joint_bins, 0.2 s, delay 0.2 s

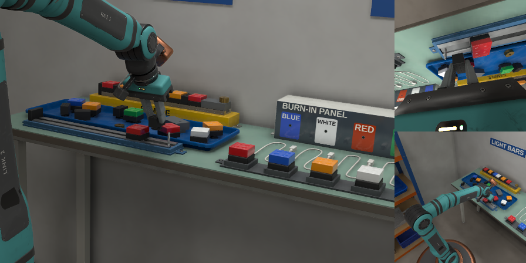R joints 0 -13 123 -3 42 5, 612 -6 84, 47 -3 -88, 6 100 0, 23. Camera -712 -676 453, 89 37 -26, 40 -92 5

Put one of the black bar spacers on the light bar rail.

128 129 131 128 124 128 0
